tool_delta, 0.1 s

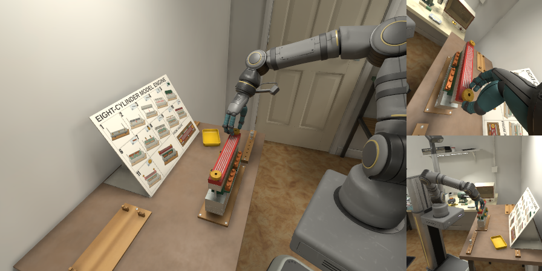R 101 348 574, 0 100 1, -72 1 -69, 33, tips 13 16 104, 20 63 105, 6 62 105. Base. Camera 521, -1 54 84, 100 1 0

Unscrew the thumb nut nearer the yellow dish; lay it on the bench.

R500498501499500578499t500500500i500499500m500500500 B500500500
